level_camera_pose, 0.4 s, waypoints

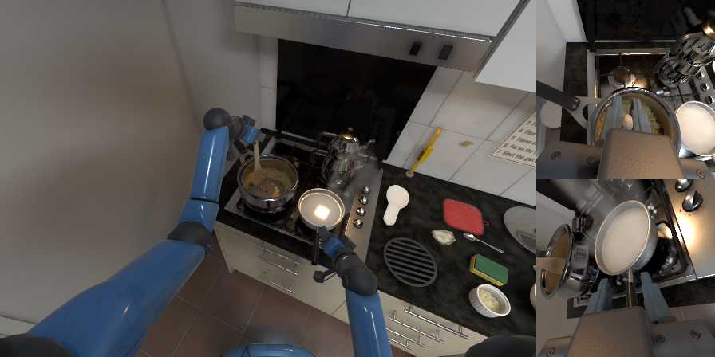R 197 711 355, -8 57 82, 76 56 -32, 42. L -32 545 654, 47 68 56, 77 0 -64, 14. Base. Head 0 50. Camera 911, 0 77 64, 100 0 0
R549678339492557582576556468042 L492636413547568556577500436014 B500500500 E500500

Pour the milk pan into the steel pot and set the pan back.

L491636402547568556577500436000 E501500
